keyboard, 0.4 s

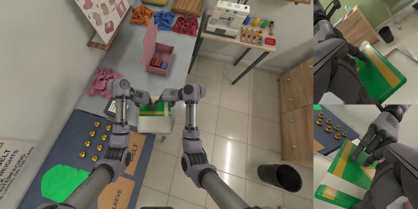R 41 703 277, -25 97 -1, -96 -25 15, 59, tips 15 -5 124, 25 96 125, 5 44 74, -11 40 66, -27 38 60. L -62 706 260, 18 98 -3, -97 18 16, 59, tips 15 4 124, 25 -96 126, 5 -44 74, -11 -40 66, -27 -37 60. Base. Head 0 69. Camera 1654, 0 93 36, 100 0 0

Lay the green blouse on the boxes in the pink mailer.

R> x15 thumb 0 1 -1 L> x15 thumb -1 -1 -1 B 5 -15 1.1
